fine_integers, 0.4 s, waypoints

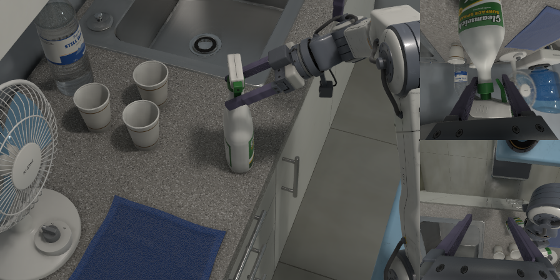R 543 -277 1227, 0 0 -100, 0 100 0, 80. L 694 -94 1114, 81 32 -50, -36 93 0, 53. Camera 346 711 2072, 28 -56 -78, -92 -38 -6
54271,-27654,122693,2,-31415,2,8000,69443,-9358,111444,-3876,20607,2257,5284

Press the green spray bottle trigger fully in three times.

54259,-27641,122710,2,-31415,2,8000,69460,-9381,111429,-3838,20590,2271,7559
